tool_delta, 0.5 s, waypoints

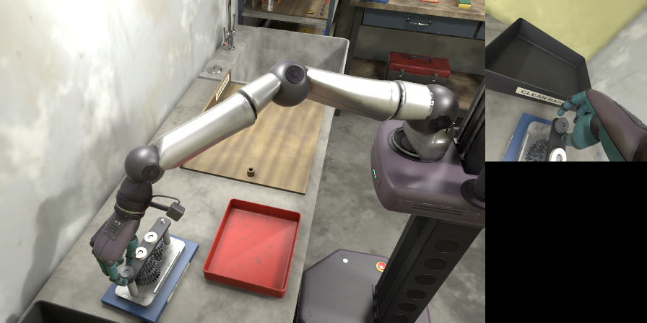R -233 707 424, 0 100 0, -59 0 -81, 14, tips 1 26 125, 29 65 126, 7 45 70, -10 42 62, -22 41 56. Base. Camera 1697, 1 68 73, 100 -1 0

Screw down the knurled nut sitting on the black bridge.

R500500500500500500486t510515499i496483496m500500499r500500500l501500499 B500500500
